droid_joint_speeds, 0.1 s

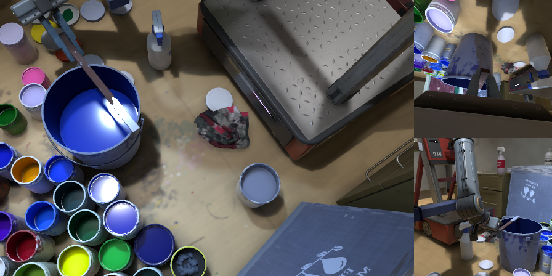R joints 40 90 52 31 78 27, 670 -263 230, -7 73 -68, -100 -9 0, 17. Torso joints 275. Camera 739 322 1172, -23 -22 -95, -83 56 7

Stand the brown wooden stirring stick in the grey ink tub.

[-0.01, -0.14, 0.14, 0.01, -0.01, 0.00, 1.00, 0.000]
